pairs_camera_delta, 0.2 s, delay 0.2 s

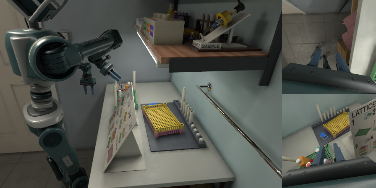R -148 -103 1184, 76 63 14, -21 44 -87, 30. L -404 -9 1404, 0 90 44, 99 7 -14, 46. Base. Camera 670, 0 -90 -44

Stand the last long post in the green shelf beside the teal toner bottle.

R: position x=+102 y=+3 z=+20 rotation rx=-0.1 ry=+6.0 rz=-2.4 | L: position x=+0 y=+0 z=+0 | base forward=+0 left=+0 turn_left=+0.0
